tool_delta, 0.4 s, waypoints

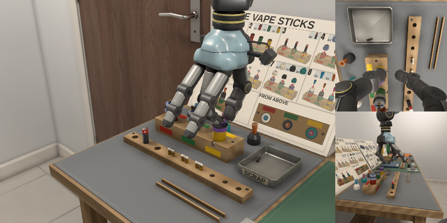R 102 328 699, -3 100 -2, -75 -4 -66, 15, tips 0 -21 175, 30 122 159, 0 17 177, -30 121 160. Camera 448, -1 42 91, 100 3 0

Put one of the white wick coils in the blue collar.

R430561511504500495499t500501500i500502499m500499500r500503498
